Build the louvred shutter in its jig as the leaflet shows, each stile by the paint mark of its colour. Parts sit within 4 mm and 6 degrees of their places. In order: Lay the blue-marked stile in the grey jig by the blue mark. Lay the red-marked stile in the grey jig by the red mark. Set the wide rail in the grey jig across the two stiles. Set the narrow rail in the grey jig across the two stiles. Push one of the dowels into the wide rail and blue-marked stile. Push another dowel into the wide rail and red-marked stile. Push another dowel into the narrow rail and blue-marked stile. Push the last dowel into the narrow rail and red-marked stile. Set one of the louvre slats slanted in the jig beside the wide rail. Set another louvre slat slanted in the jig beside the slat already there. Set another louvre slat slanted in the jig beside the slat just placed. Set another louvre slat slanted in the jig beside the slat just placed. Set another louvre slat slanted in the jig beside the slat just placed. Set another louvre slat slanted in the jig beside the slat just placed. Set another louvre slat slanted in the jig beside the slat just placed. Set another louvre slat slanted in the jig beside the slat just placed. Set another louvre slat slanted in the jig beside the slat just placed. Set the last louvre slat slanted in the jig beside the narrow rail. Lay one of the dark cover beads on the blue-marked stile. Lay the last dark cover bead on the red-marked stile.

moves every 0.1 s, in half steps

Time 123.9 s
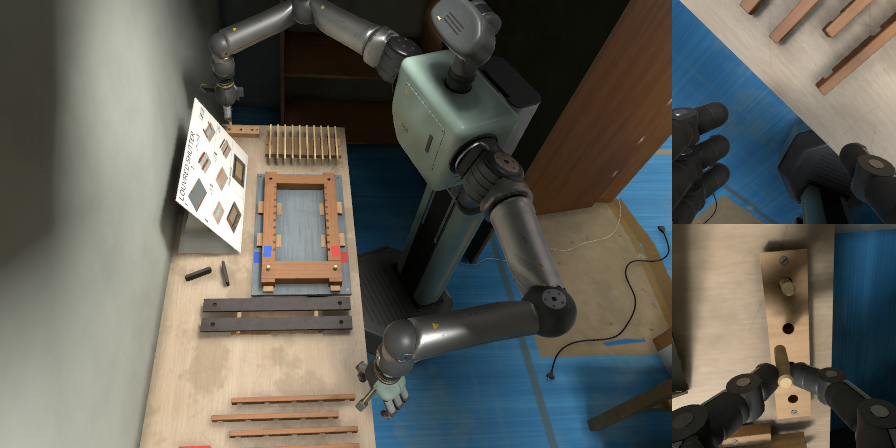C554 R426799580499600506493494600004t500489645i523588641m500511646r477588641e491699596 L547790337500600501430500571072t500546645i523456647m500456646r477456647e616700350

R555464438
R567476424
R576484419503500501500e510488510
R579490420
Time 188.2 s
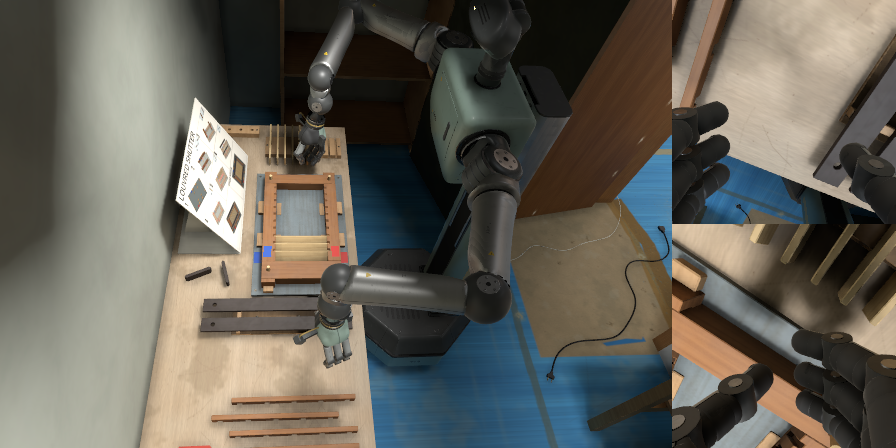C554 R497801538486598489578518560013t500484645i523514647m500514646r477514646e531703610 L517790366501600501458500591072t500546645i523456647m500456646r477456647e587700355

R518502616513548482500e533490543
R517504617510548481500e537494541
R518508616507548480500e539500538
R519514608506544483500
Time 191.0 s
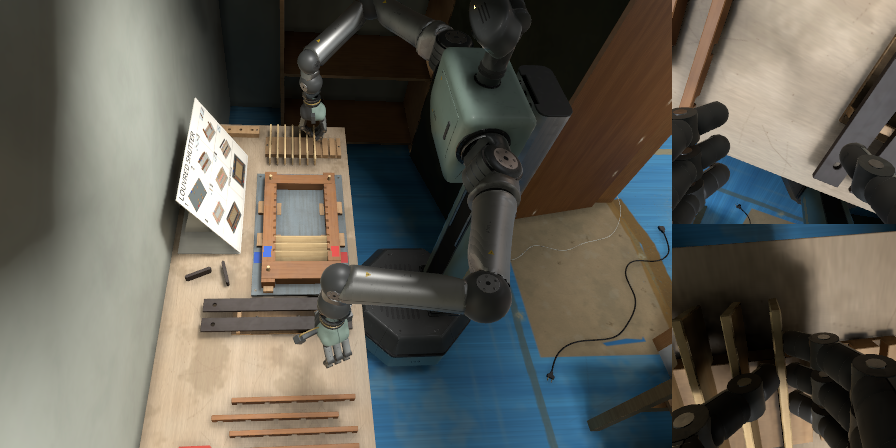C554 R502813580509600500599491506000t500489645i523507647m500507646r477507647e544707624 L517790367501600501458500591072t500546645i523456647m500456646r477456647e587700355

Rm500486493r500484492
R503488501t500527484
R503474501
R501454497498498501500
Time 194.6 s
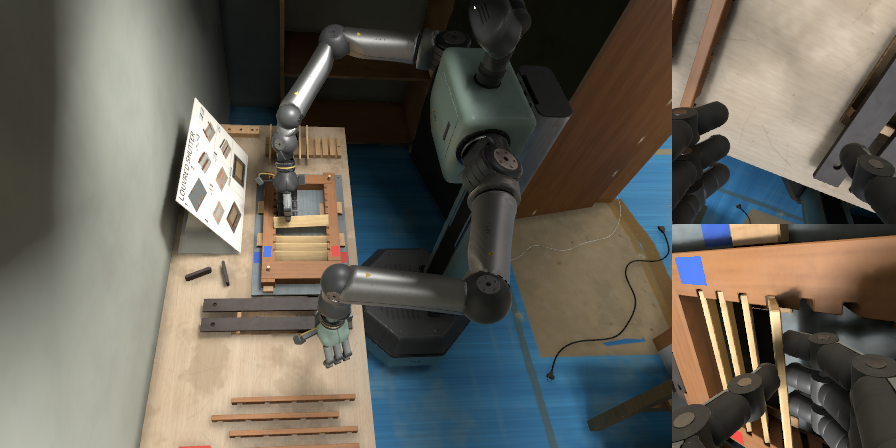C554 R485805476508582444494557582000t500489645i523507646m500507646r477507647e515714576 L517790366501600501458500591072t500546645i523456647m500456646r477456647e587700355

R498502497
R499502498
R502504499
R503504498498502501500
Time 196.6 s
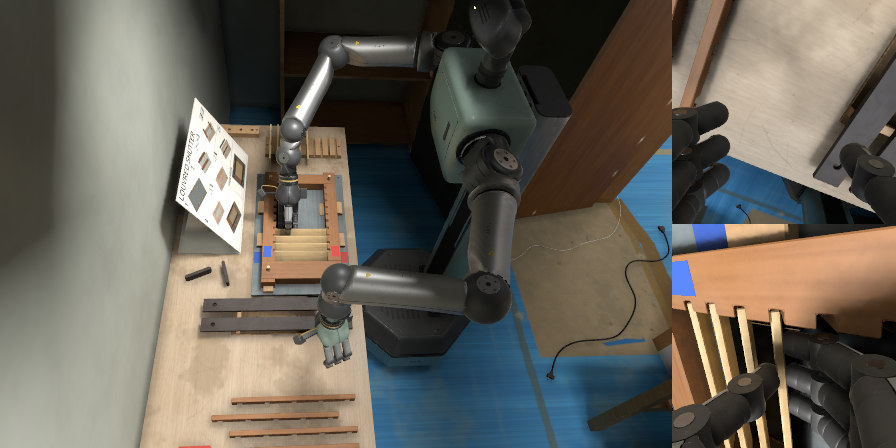C554 R485812469503582443495557582000t500489645i523506646m500507646r477507647e515719571 L517790367500600501458500591072t500546645i523456647m500456646r477456647e587700355

hold
Rt500519491i500488495m500490495r500488495
Rt500506498i500497499m500497499r500496499
Rt500499500i500501500m500501500r500501500
hold
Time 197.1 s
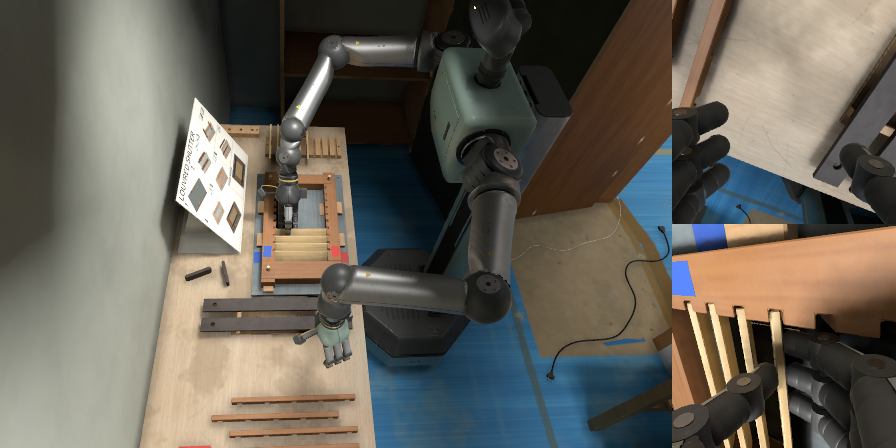C554 R485812469503582443495557582002t500488645i523508647m500508646r477508647e515719571 L517790367501600501458500591072t500546645i523456647m500456646r477456647e587700355

Rt500499500i500501500m500501500
Rr500501500
Rt500497500i500503500m500503500r500503500
Rt500496499i500505499m500504499r500505499
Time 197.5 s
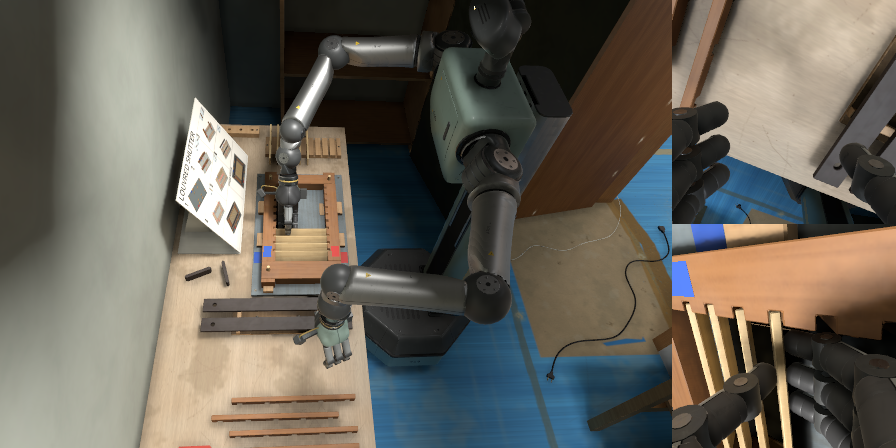C554 R485813469503582443495557582005t500486645i523509647m500509646r477509647e515720571 L517790366501600501458500591072t500546645i523456647m500456646r477456647e587700355

R503498501t500495499
Rt500498500i500504500m500503500r500504500
Rt500501500m500503501
Rt500501500
R502496503
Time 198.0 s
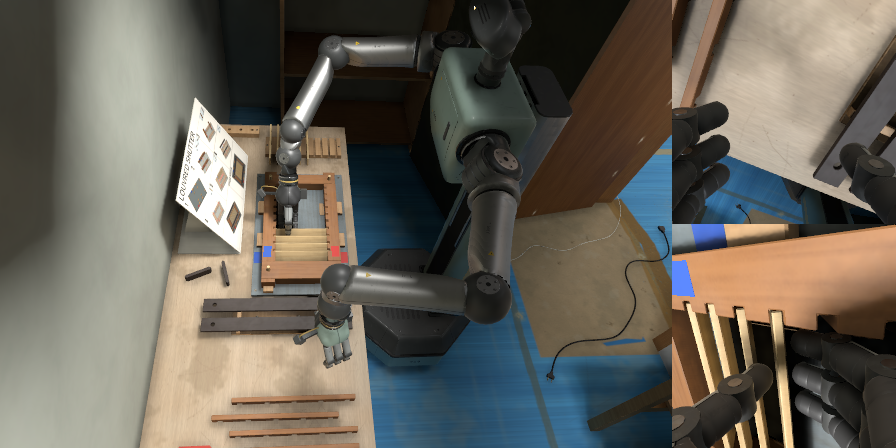C554 R485813469503582443495557582012t500484645i523514646m500514646r477514647e515720571 L517790366501600501458500591072t500546645i523456647m500456646r477456647e587700355

R501486513
R500474525500502500500
R503462542503508501500
R504454562507516501500
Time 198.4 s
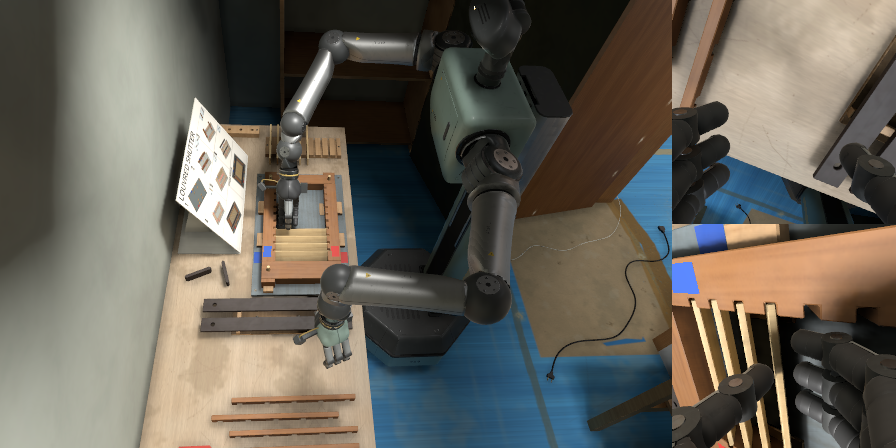C554 R485808474502583444497557582013t500484645i523514647m500514647r477514647e516716576 L517790366501600501458500591072t500546645i523456647m500456646r477456647e587700355

R509452582512528500500
R511456599517538497500
R515468609520544496500e522462564
R517476617522550495500e524462560
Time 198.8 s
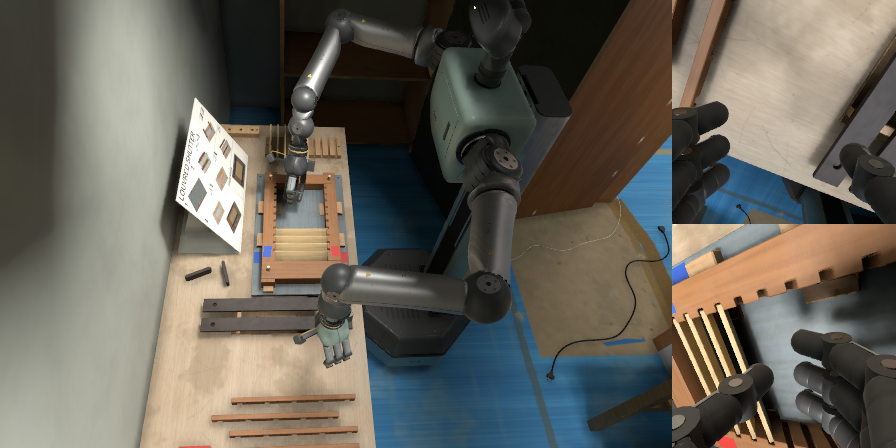C554 R487799494489588455520547586013t500484645i523514647m500514647r477514647e520708592 L517790367500600501458500591072t500546645i523456647m500456646r477456647e587700355

R518486618521552493500e526472554
R517490621520552491500e525478550
R516494619520552487500e525480541 Le494502501
R514496620519552485500e526482538
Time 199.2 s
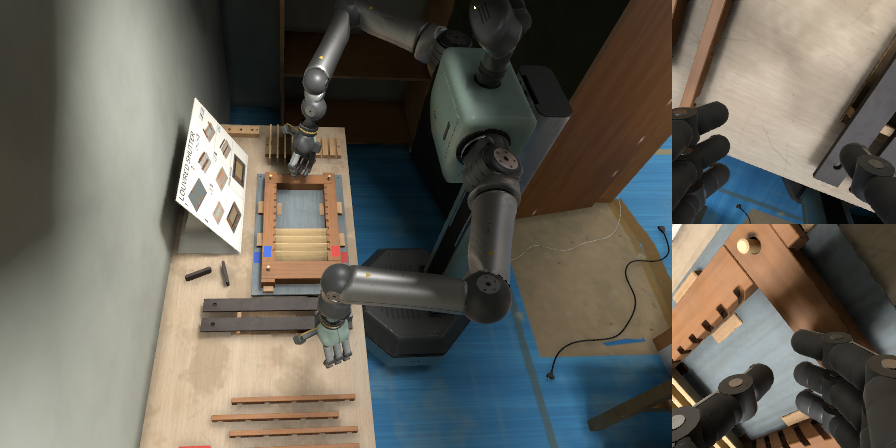C554 R490797520482595474555531577013t500484645i523514647m500514647r477514647e527703604 L517790367501600501458500591072t500546645i523456647m500456646r477456647e587700355

R513500618518552483500e525486537 Le495494503
R514502620517552481500e526492534
R513504623514552481500e527494533
R515508622513552479500e528496535
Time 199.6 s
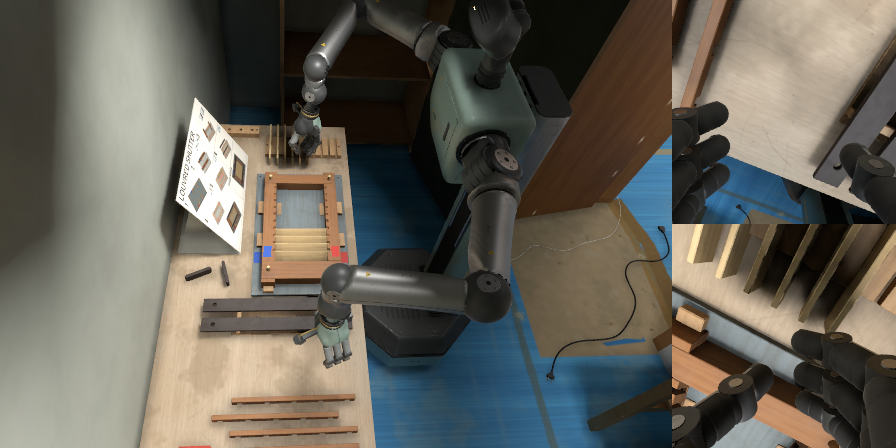C554 R493798546488599491584515552013t500484645i523514647m500514647r477514647e533700613 L517790366500600501458500591072t500546645i523456647m500456646r477456647e587699355

R515512622511552478500
R514520616509550479500
R513528605507546480500
R509532586505538484500
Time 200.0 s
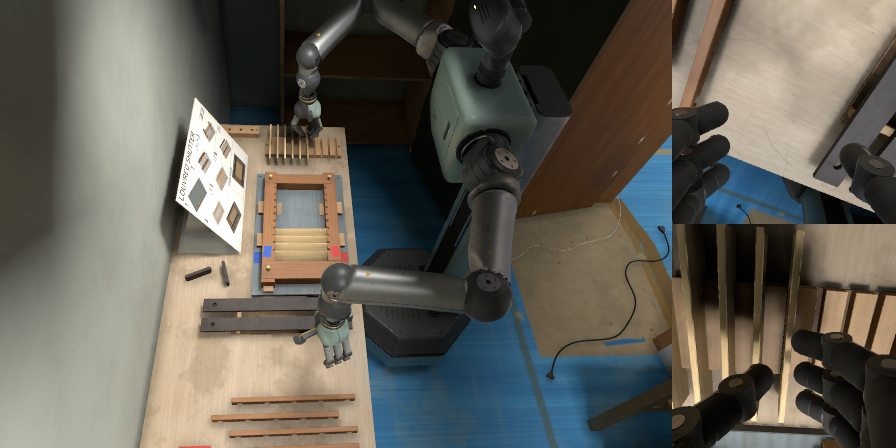C554 R496802571503600499598497518013t500484645i523514647m500514647r477514647e540702621 L517790367501600500458500591072t500546645i523456647m500456646r477456647e587699355

R507532558503526489500
R505528534502516492500
R503514514
R502502503500502500500
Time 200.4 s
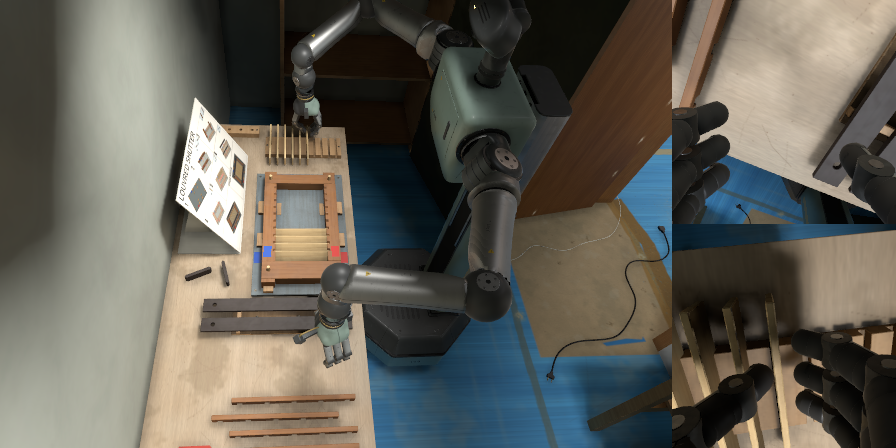C554 R496808580509600500599491504013t500484645i523514647m500514647r477514647e541705622 L517790367501600500458500591072t500546645i523456647m500456646r477456647e587699355

hold
hold
hold
hold
R500500500
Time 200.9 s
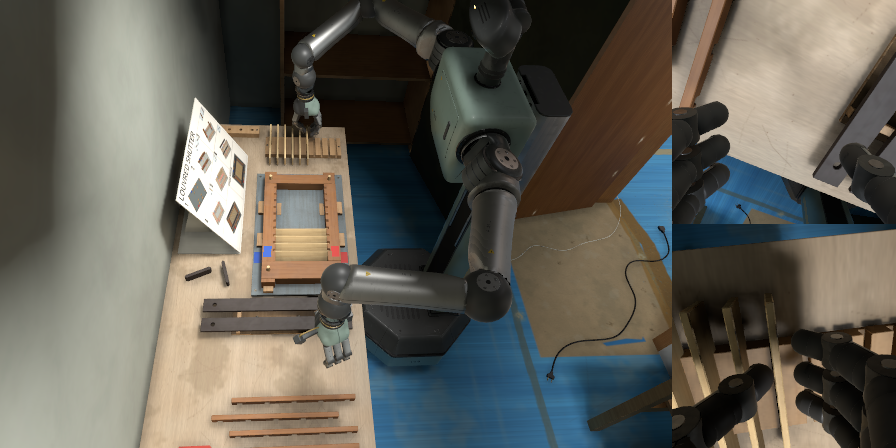C554 R497808579509600500600491504013t500484645i523514647m500514647r477514647e541705622 L517790367501600500458500591072t500546645i523456647m500456646r477456647e587699355

hold
R502500499
hold
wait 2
R501506502
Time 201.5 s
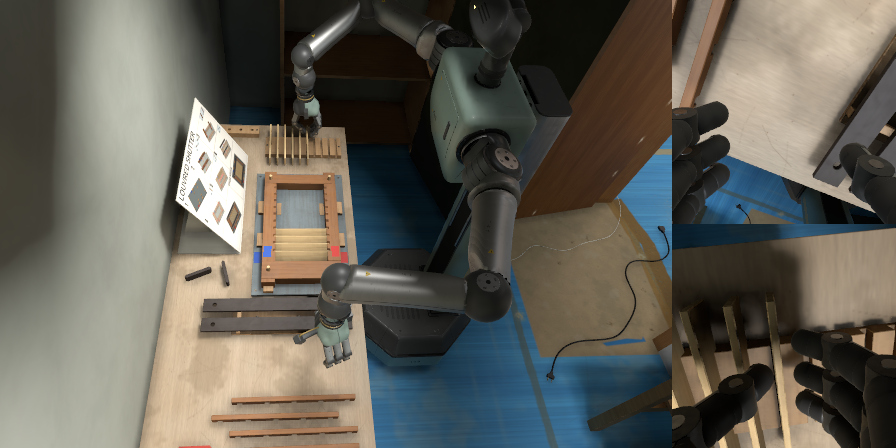C554 R496808579509600500600491504013t500484645i523514647m500514647r477514647e541705622 L517790367501600500458500591072t500546645i523456647m500456646r477456647e587699355

R501514502500498500500
R500520500
R498520501500498500500t500501500i500498500m500498500r500498500
R498516501t500504500i500495500m500495500r500495500
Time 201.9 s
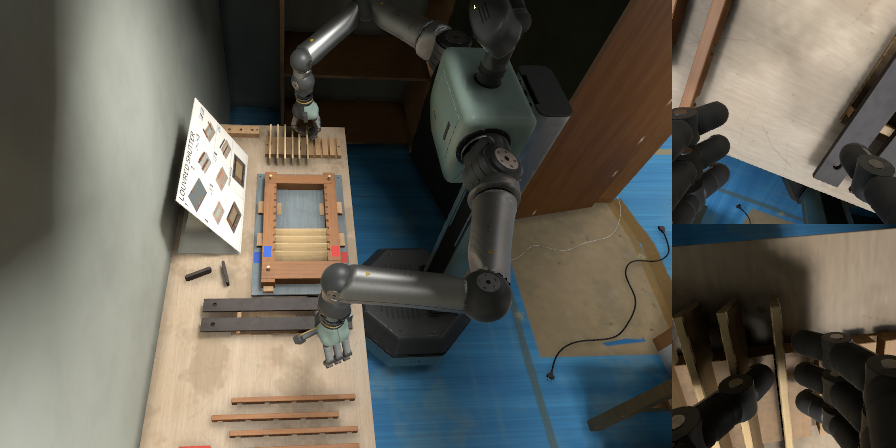C554 R496813579509600500599491506012t500484645i523513647m500514647r477514647e540707621 L517790367501600500458500591072t500546645i523456647m500456646r477456647e587699355

R500510500
Rt500504501i500495500m500495500r500495500
R501502502t500504501i500495500m500495500r500495500
Rt500499500i500495500m500495500r500495500
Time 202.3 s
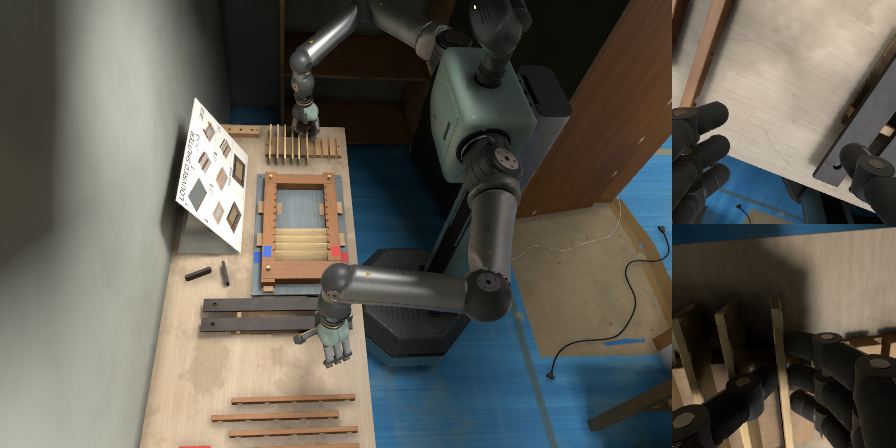C554 R496814579509600500599491506003t500488645i523509647m500509647r477509647e540707620 L517790367501600501458500591072t500546645i523456647m500456646r477456647e587699355

Rt500505498i500497499m500497499r500497499
R501500502t500516492i500492496m500493496r500492496
Rt500526485i500488493m500488493r500488493
Rt500528483i500486493m500486493r500486493
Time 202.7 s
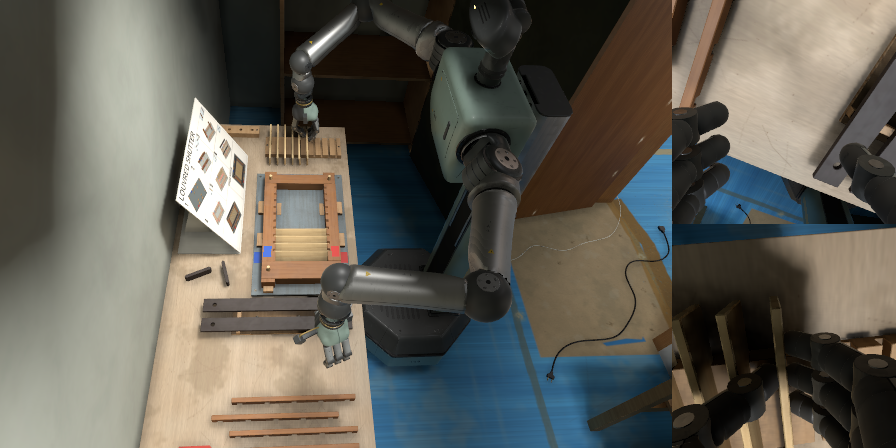C554 R496814579509600500599491506000t500490644i523507646m500508646r477508646e540708620 L517790367501600500458500591072t500546645i523456647m500456646r477456647e586699356

Rr500485493
Ri500485493
Rt500526485
Rm500485493
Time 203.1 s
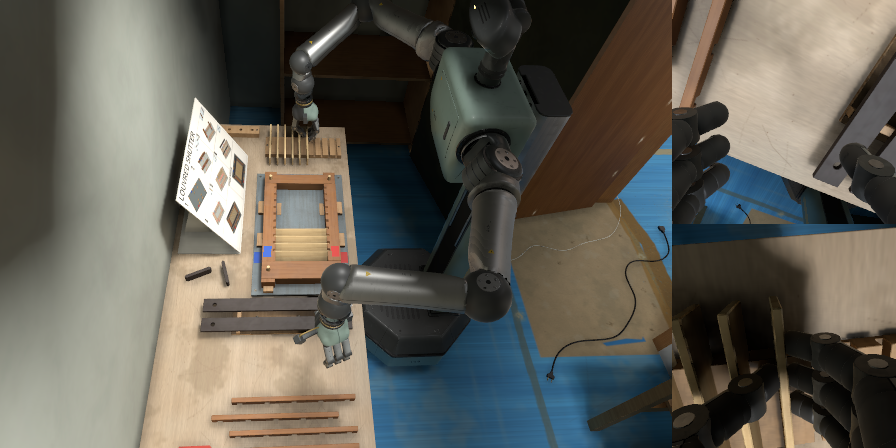C554 R496814579509600500599491506000t500490644i523507646m500508646r477508646e540708620 L517790367501600500458500591072t500546645i523456647m500456646r477456647e587699355

R501488502
R501474502e500482500
R502456499501498502500
R501442493499494503500 L503498501
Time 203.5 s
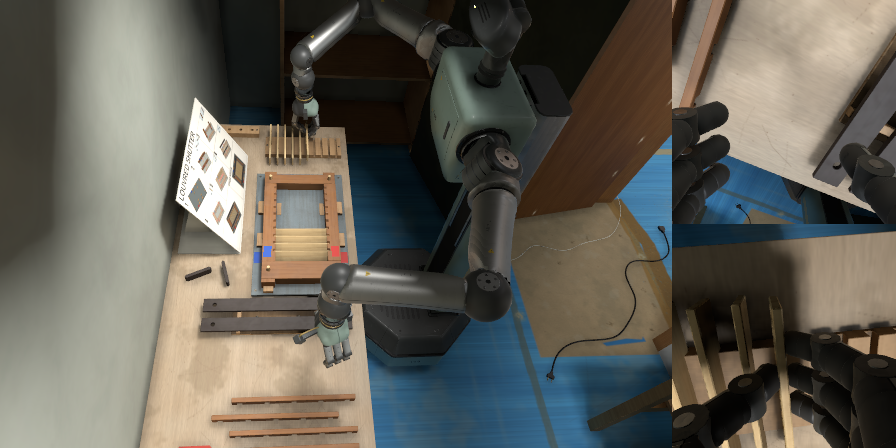C554 R496807579508600500599492507000t500490644i523507646m500508646r477508646e540704621 L517790367501600500458500591072t500546645i523456647m500456646r477456647e587699355

R501434477498486505500
R498434460498478508500e497454495
R495442437496466514500e487456484
R493452417494458517500e481470478
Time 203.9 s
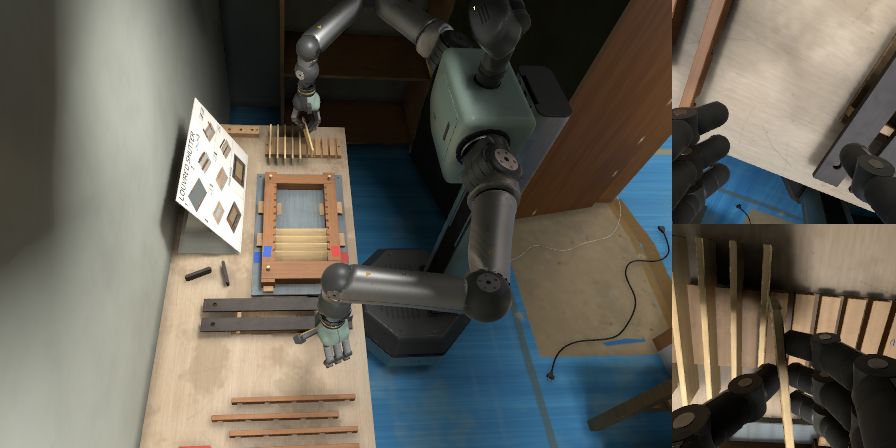C554 R494794568500600499596500527000t500490644i523507646m500508646r477508646e540696620 L517790367500600501458500591072t500546645i523456647m500456646r477456647e587699355

R492466404492452518500 Le496500500
R492480399489452517500
R491486397486452517500
R490490396486450517500
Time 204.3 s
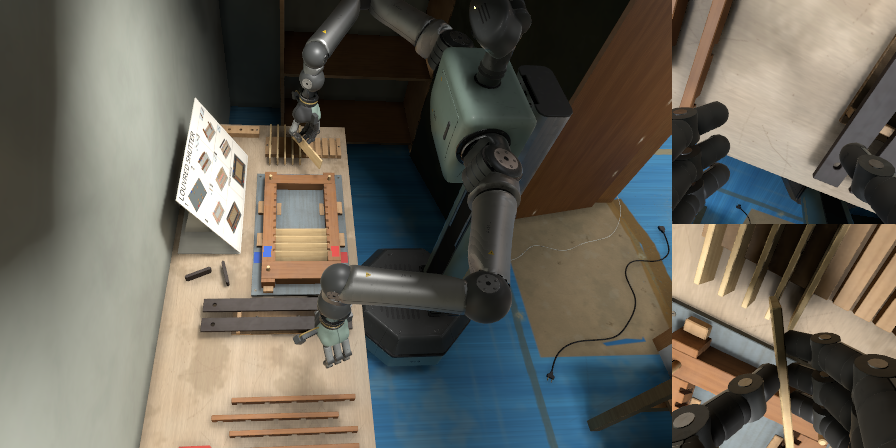C554 R492790546489599489579515559000t500490644i523507646m500508646r477508646e535694615 L517790367500600501458500591072t500546645i523456647m500456646r477456647e587699355

R490496396484450516500
R489500398483452514500
R489502398482452512500
R488504397481452511500
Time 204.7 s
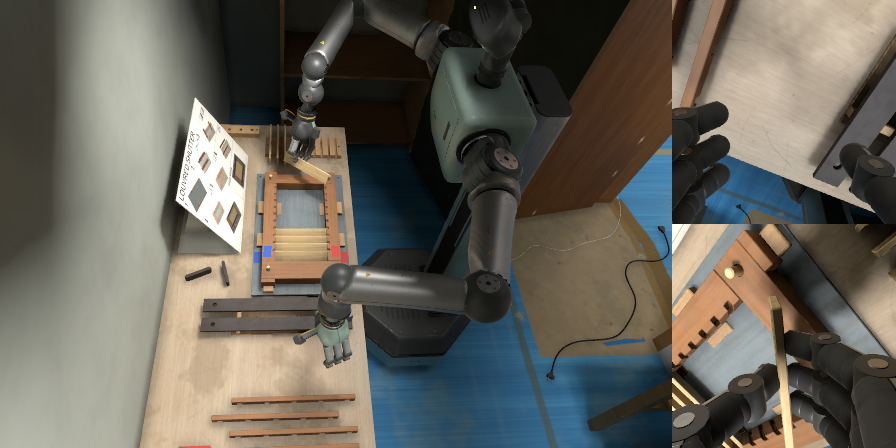C554 R489790522486595472551531580000t500490644i523507646m500508646r477508646e529697608 L517790367501600501458500591072t500546645i523456647m500456646r477456647e587699355

R489510398479452507500
R489516398478450505500
R489522401478450505500
R487528407480452504500e465530437
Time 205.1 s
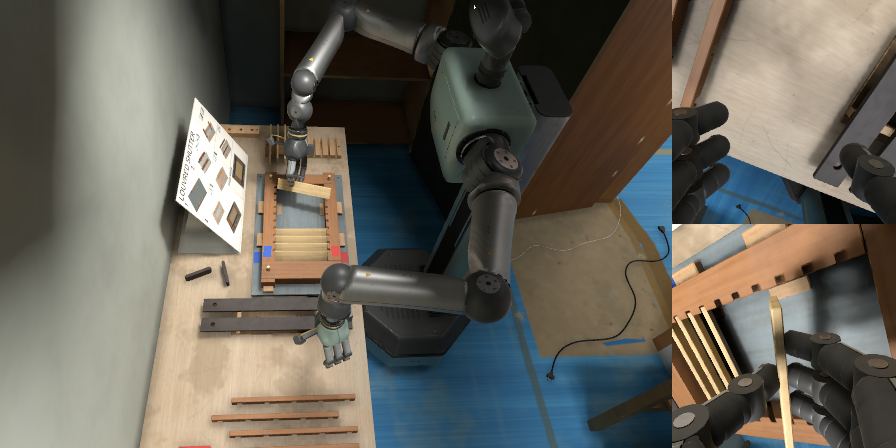C554 R487794500496589455518545587000t500490644i523507646m500508646r477508646e522703597 L517790366501600501458500591072t500546645i523456647m500456646r477456647e587699355

R490536416480458502500e470532434
R492542429482464501500e476532436
R495536450488474500500e484530447
R499528469493484499500
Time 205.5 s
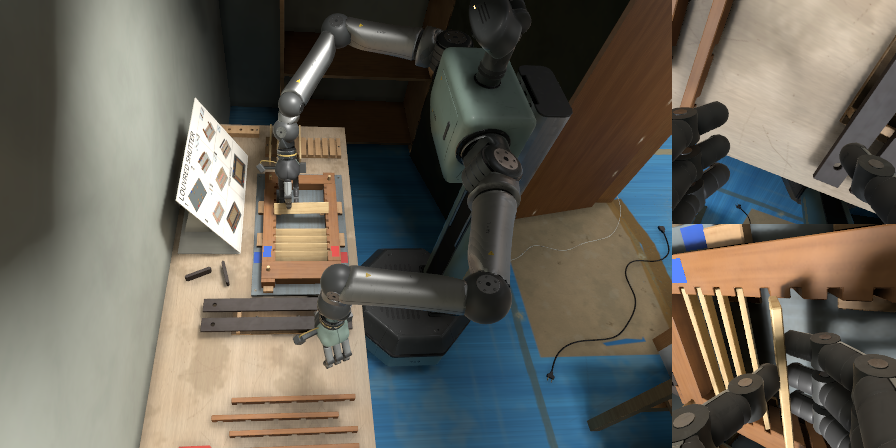C554 R485802485508584446497554584000t500490644i523507646m500508646r477508646e517709584 L517790366501600501458500591072t500546645i523456647m500456646r477456647e587699355

R501516486
hold
hold
hold
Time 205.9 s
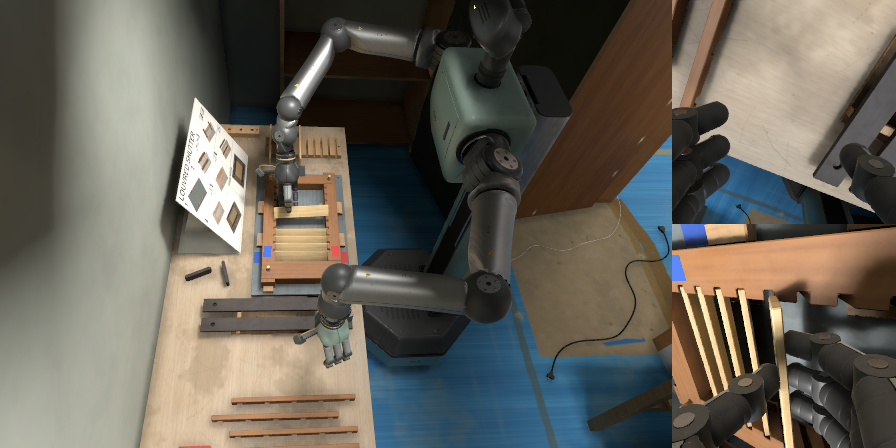C554 R485803484509583446495555583000t500490644i523507646m500508646r477508646e517711582 L517790367500600501458500591072t500546645i523456647m500456646r477456647e587699355

R503498501
hold
R503498501498500501500
R502502499497498502500
R503504498497498502500
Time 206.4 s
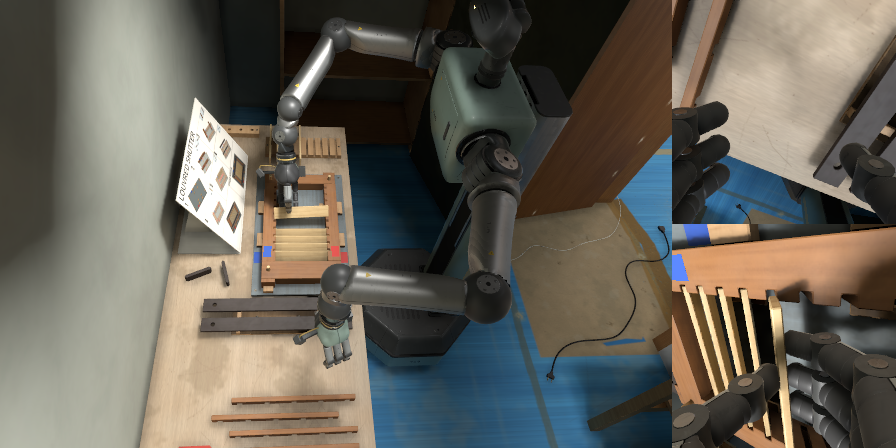C554 R485804483509583445495556583000t500490644i523507646m500508646r477508646e517712582 L517790366501600501458500591072t500546645i523456647m500456646r477456647e587699355

R503506496
R503506496
R500504496
R498504497
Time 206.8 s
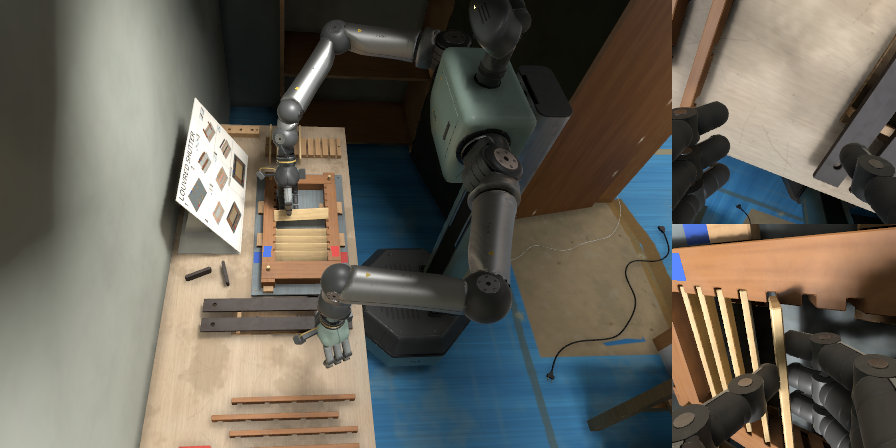C554 R485805482509583444494556582000t500490644i523507646m500508646r477508646e516713581 L517790366501600501458500591072t500546645i523456647m500456646r477456647e587699355

R499502498
R500502500
R501502497
R503504496499502503500
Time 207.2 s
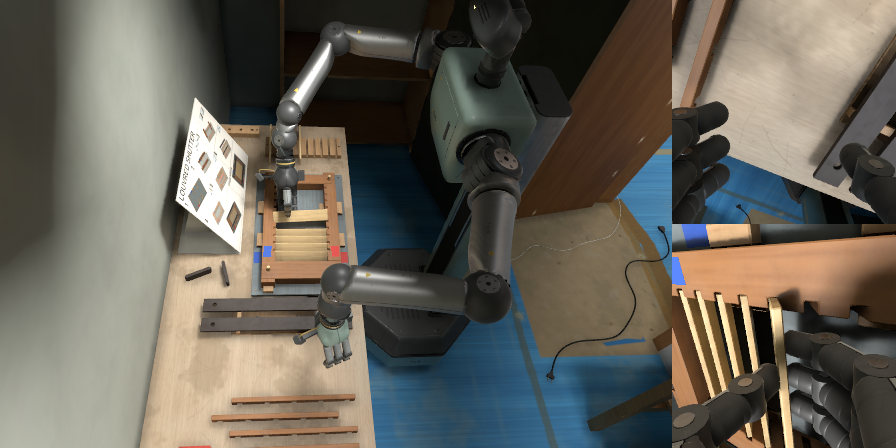C554 R484806481509583444494556582000t500490644i523507646m500508646r477508646e516713580 L517790367501600501458500591072t500546645i523456647m500456646r477456647e587699355

R504506495
R505506497499502503500
R507506496500504504500
R506506494
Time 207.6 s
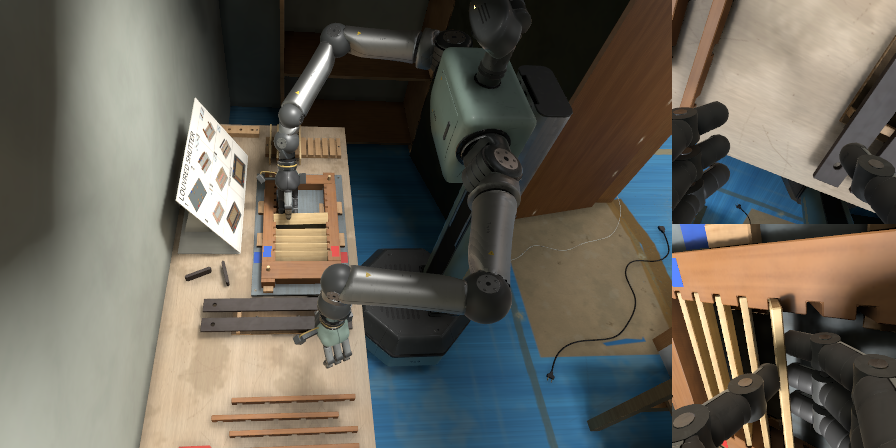C554 R485808480505583444495556582000t500490644i523507646m500508646r477508646e516715580 L517790366501600501458500591072t500546645i523456647m500456646r477456647e587699355

R504506495499502503500
R503506496
R504506495
R503506494
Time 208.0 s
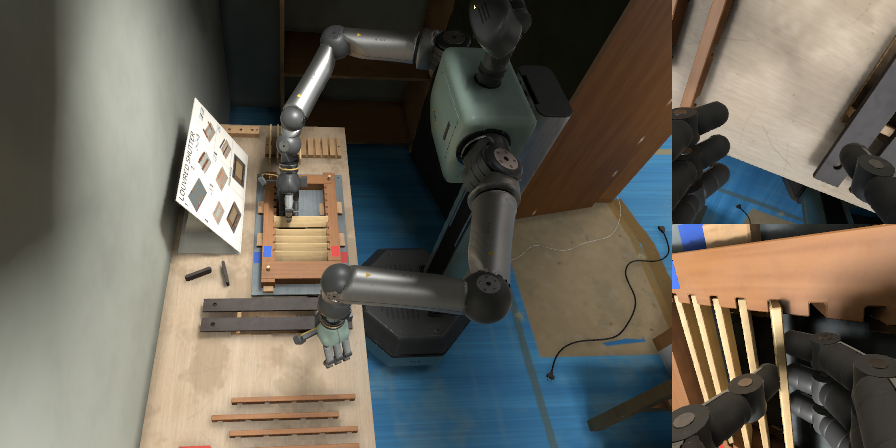C554 R485810479504583444495556582000t500490644i523507646m500508646r477508646e516716579 L517790366501600501458500591072t500546645i523456647m500456646r477456647e587699355

R503508494
R502508495
R502508495t500525485r500484492
R502506495
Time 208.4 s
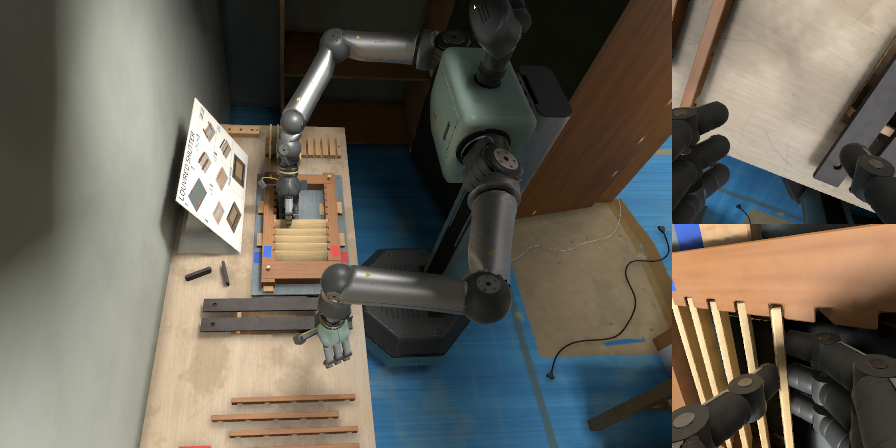C554 R485812477504583444495556582000t500490644i523507646m500508646r477508646e516718577 L517790366501600501458500591072t500546645i523456647m500456646r477456647e587699355

R503506494
R503504496
R502502499
hold
hold
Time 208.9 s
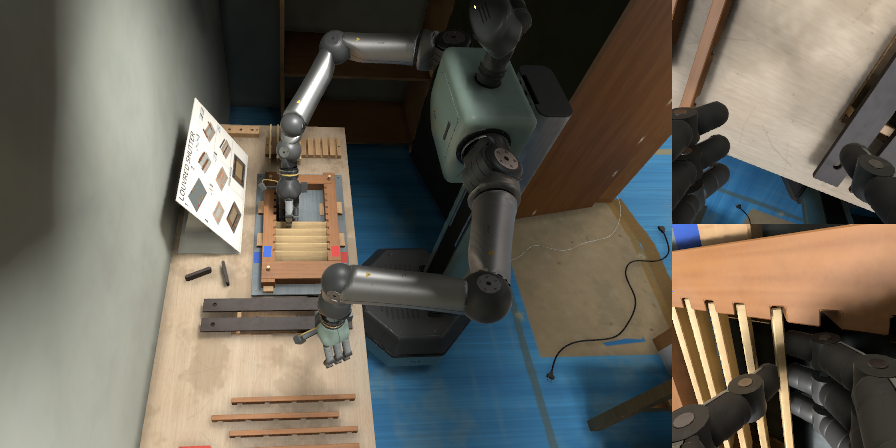C554 R485813476504583444495556582000t500490644i523507646m500508646r477508646e516718576 L517790367500600501458500591072t500546645i523456647m500456646r477456647e587699355

R501498502
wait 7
Rt500519490i500488494m500489495r500488494
Rt500507497i500496498m500496498r500496498
Rt500499500i500501500m500501500r500501500
hold
Rt500499500i500501500m500501500r500501500
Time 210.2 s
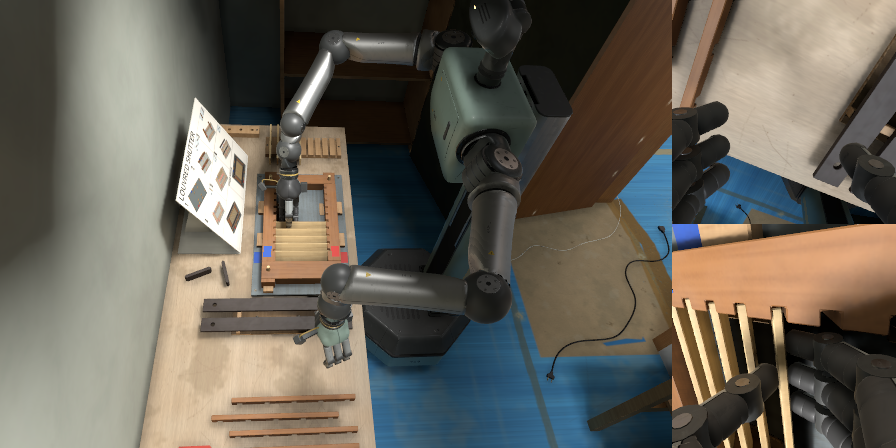C554 R485813476504583444495556582004t500488644i523510647m500510646r477510647e516718576 L517790366501600501458500591072t500546645i523456647m500456646r477456647e587699355

hold
Rt500497500i500503500m500503500r500503500
Ri500503500m500503500
Rt500497500
Ri500503500m500503500r500503500
Rt500499500
hold
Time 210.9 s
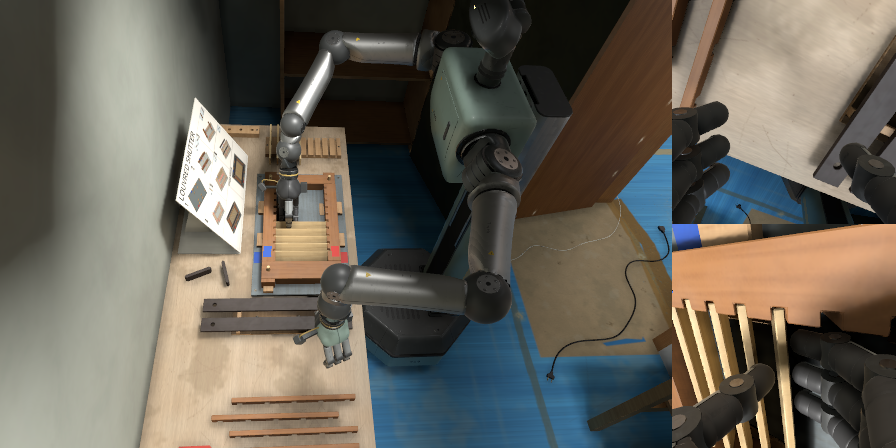C554 R485813476504583444495556582011t500485644i523514647m500514646r477514647e516718576 L517790366501600501458500591072t500546645i523456647m500456646r477456647e587699355

R502496503
R501488511
R502478520501502502500
R503466537503508501500t500499501
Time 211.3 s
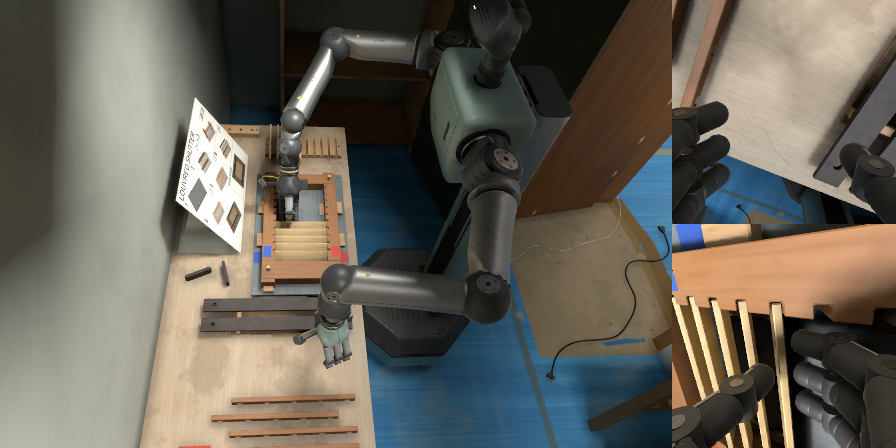C554 R485810478503583444495556583012t500485644i523514647m500514646r477514647e516717578 L517790366501600501458500591072t500546645i523456647m500456646r477456647e587699355

R502456556504514500500
R504452578511526499500
R508456592515536498500
R510466600519544497500
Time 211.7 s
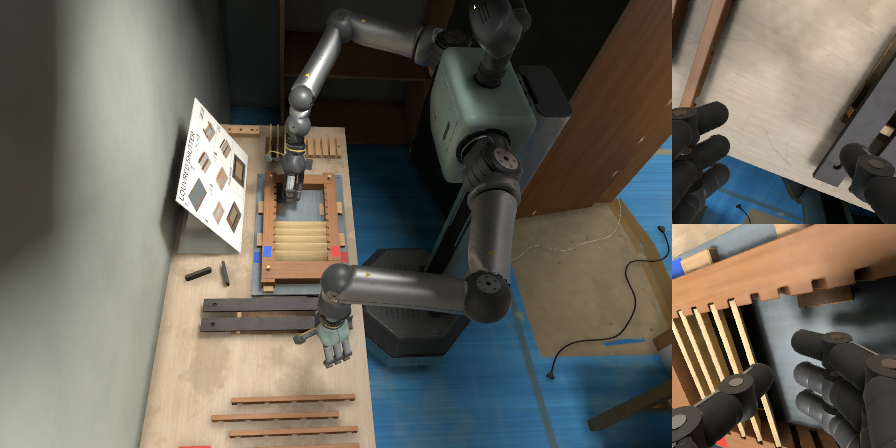C554 R486801496492587452515548586013t500484645i523514647m500514646r477514647e520710592 L517790367501600501458500591072t500546645i523456647m500456646r477456647e587699355

R509476607522550495500
R508484610521552493500
R507488611520552491500e521474538
R508494612521552488500e519474530 Le494498501
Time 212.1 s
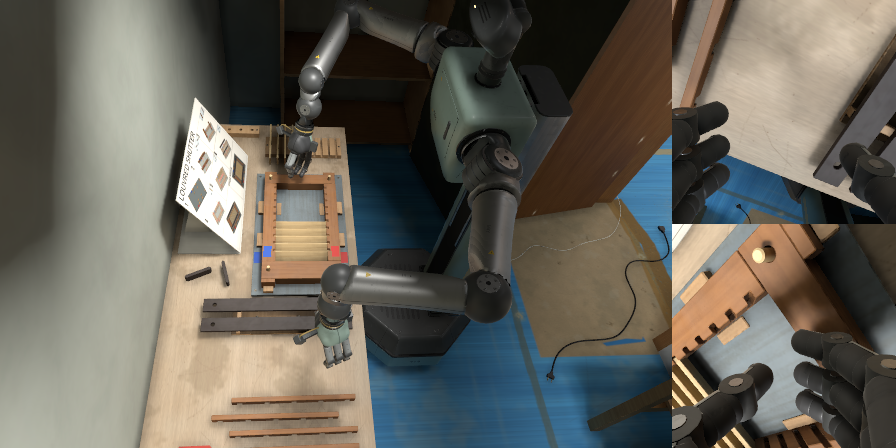C554 R487798520483594471550534580013t500484645i523514647m500514646r477514647e526704604 L517790367501600501458500591072t500546645i523456647m500456646r477456647e587699355

R508496612520552487500
R509500614518552483500
R507500611515552482500
R505504612515552482500
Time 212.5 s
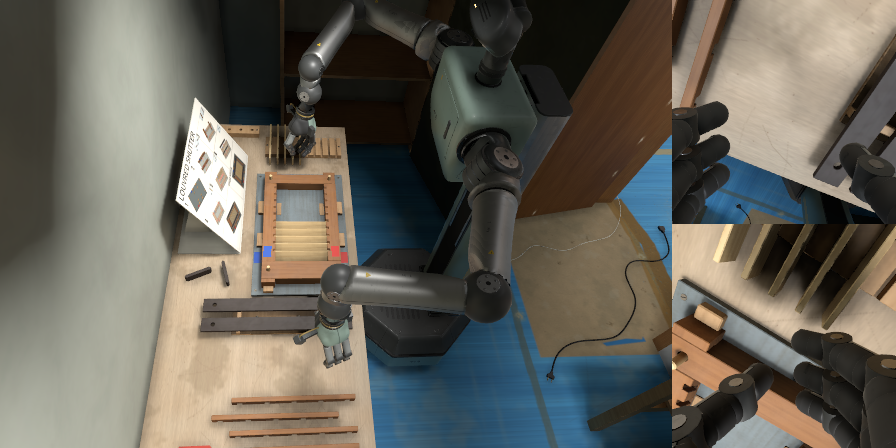C554 R488798544487599489581517557013t500484645i523514647m500514646r477514647e531701611 L517790367501600501458500591072t500546645i523456647m500456646r477456647e587699355

R506506613514552481500
R506512613511552478500e518498520
R506518609509550479500e516502521
R505524596505546481500e512508514
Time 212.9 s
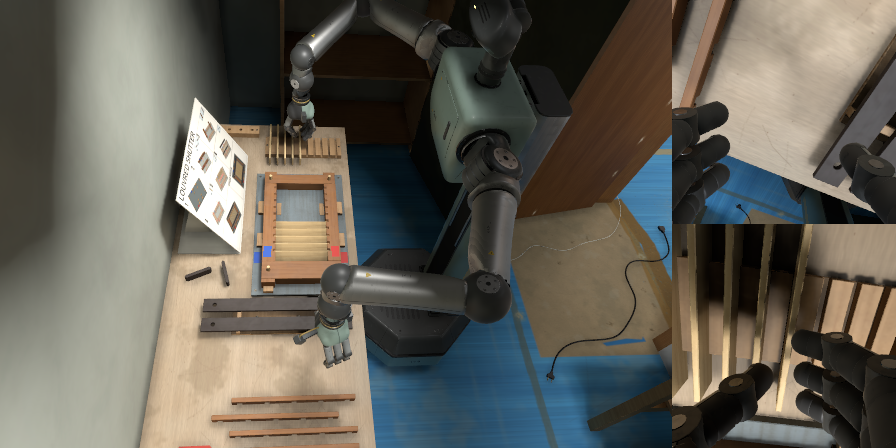C554 R489801568501600499597500523013t500484645i523514647m500514646r477514647e536701617 L517790367501600501458500591072t500546645i523456647m500456646r477456647e587700355

R504532582505540484500
R503532555503526489500
R503528535502516492500
R504516516
